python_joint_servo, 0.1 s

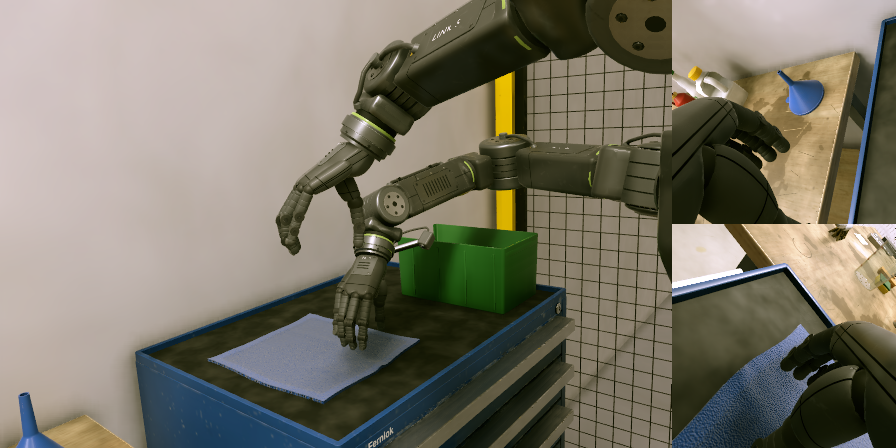R joints 101 71 -110 105 113 -47 -37, 492 -264 44, 1 2 -100, 50 87 2, 71, tips 13 -1 106, 18 82 105, 4 84 105, -11 83 102, -24 84 88. L joints 131 -3 -117 77 101 -65 77, 554 -95 230, 0 0 -100, -100 -1 0, 62, tips 13 -2 105, 18 -76 105, 3 -78 105, -10 -77 102, -24 -80 90. Torso joints 757. Camera 565 555 371, -4 -98 -19, -100 5 -6
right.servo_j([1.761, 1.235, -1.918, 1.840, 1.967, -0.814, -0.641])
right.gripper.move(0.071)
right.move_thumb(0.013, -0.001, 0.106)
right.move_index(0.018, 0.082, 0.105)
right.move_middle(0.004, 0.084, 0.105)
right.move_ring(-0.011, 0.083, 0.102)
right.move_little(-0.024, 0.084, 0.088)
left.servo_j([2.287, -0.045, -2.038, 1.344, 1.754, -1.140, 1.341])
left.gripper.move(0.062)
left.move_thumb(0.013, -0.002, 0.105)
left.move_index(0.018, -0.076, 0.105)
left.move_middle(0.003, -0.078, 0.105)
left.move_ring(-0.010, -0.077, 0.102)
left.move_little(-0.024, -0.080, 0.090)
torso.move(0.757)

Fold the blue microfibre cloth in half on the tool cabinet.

right.servo_j([1.732, 1.263, -1.881, 1.791, 2.108, -0.940, -0.929])
right.gripper.move(0.062)
right.move_thumb(0.013, 0.004, 0.105)
right.move_index(0.018, 0.076, 0.105)
right.move_middle(0.004, 0.078, 0.105)
right.move_ring(-0.011, 0.077, 0.102)
right.move_little(-0.024, 0.078, 0.091)
left.servo_j([2.111, -0.117, -1.984, 1.300, 1.562, -1.174, 1.466])
left.gripper.move(0.044)
left.move_thumb(0.013, -0.012, 0.105)
left.move_index(0.018, -0.066, 0.105)
left.move_middle(0.003, -0.066, 0.105)
left.move_ring(-0.010, -0.066, 0.102)
left.move_little(-0.024, -0.071, 0.092)
